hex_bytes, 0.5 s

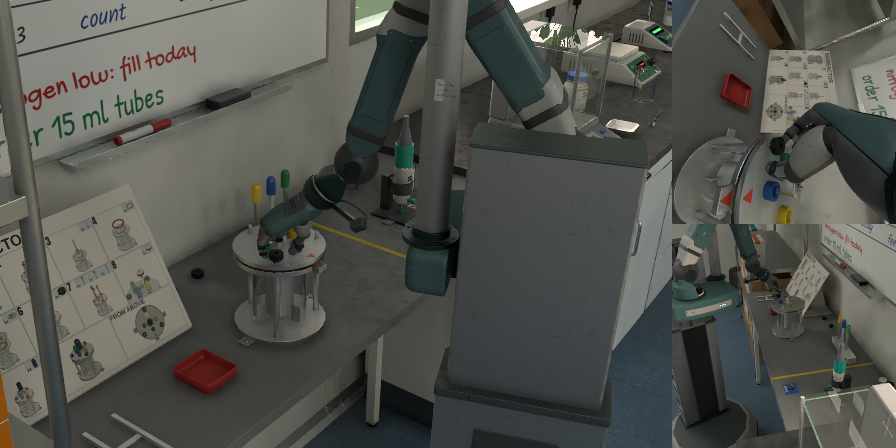R -84 761 1401, -13 90 42, -96 0 -29, 20, tips 15 24 124, 15 73 126, 7 44 74. Base. Camera 956, 1 45 89, 100 -2 0

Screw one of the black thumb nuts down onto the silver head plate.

81D9597F37E27F17AFD4380080080080380A801800800800800800800
